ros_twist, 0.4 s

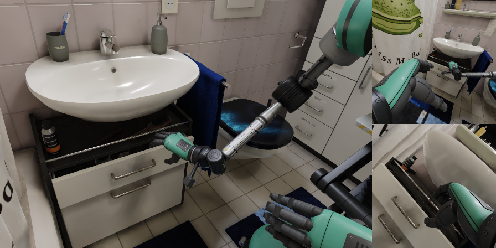R 497 -446 206, 27 -62 -74, 50 -56 66, 59, tips 15 10 124, 21 84 125, 4 84 125, -12 84 122, -28 86 109. L 397 34 441, -30 -71 -64, -80 55 -24, 96, tips 15 12 123, 21 -106 124, 4 -106 125, -13 -107 122, -28 -104 102. Camera 718 202 797, -35 -75 -56, -92 38 8

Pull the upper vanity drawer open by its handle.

right_twist: {linear: {x: 0.042, y: -0.056, z: 0.001}, angular: {x: 0.22, y: -0.51, z: -0.50}}
right_gripper: {position: 0.059}
right_thumb: {thumb_x: 0.000, thumb_y: 0.000, thumb_z: 0.000}
right_index: {index_x: 0.000, index_y: 0.000, index_z: 0.000}
right_middle: {middle_x: 0.000, middle_y: 0.000, middle_z: 0.000}
right_ring: {ring_x: 0.000, ring_y: 0.000, ring_z: 0.000}
right_little: {little_x: 0.000, little_y: 0.000, little_z: 0.000}
left_twist: {linear: {x: 0.000, y: 0.000, z: 0.000}, angular: {x: 0.00, y: 0.00, z: 0.00}}
left_gripper: {position: 0.096}
left_thumb: {thumb_x: 0.000, thumb_y: 0.000, thumb_z: 0.000}
left_index: {index_x: 0.000, index_y: 0.000, index_z: 0.000}
left_middle: {middle_x: 0.000, middle_y: 0.000, middle_z: 0.000}
left_ring: {ring_x: 0.000, ring_y: 0.000, ring_z: 0.000}
left_little: {little_x: 0.000, little_y: 0.000, little_z: 0.000}
